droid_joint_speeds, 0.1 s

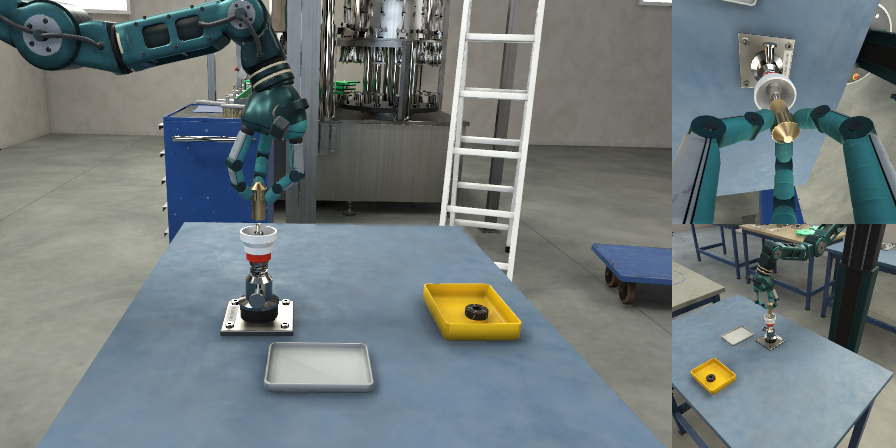R joints 7 55 49 -9 -78 -160, 655 -77 214, -19 10 -98, -86 45 22, 22, tips 0 -19 151, 17 10 151, -16 9 151. Torso joints 807. Base. Camera 646 -929 416, 14 95 -28, 99 -14 3

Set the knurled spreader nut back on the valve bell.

[0.00, 0.01, -0.05, 0.00, 0.04, 0.00, 0.95, 0.000, 0.000, 0.000, 0.000, 0.000, 0.000, 0.000, 0.000, 0.000, 0.000, 0.000, 0.000, 0.00]
